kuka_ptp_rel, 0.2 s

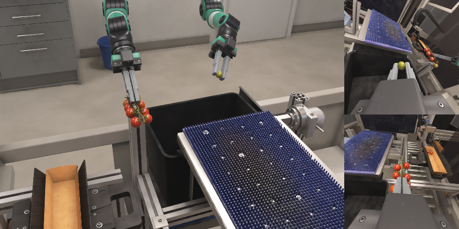R joints 8 40 62 8 -45 -11, 656 -263 68, 84 -1 -55, 0 -100 1, 3. L joints -7 19 83 36 -40 1, 559 34 53, 80 -49 -36, -22 -78 59, 20. Torso joints 351. Base. Camera 1475 -416 566, -79 25 -55, 30 95 1

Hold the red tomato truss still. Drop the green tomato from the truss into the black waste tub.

R: PTP_REL {A1 5.57, A2 -0.65, A3 -0.36, A4 6.65, A5 0.33, A6 -7.60}
R: GRIP(0.0)
L: PTP_REL {A1 -0.30, A2 1.36, A3 0.26, A4 -4.44, A5 -1.96, A6 -3.49}
L: GRIP(0.3)
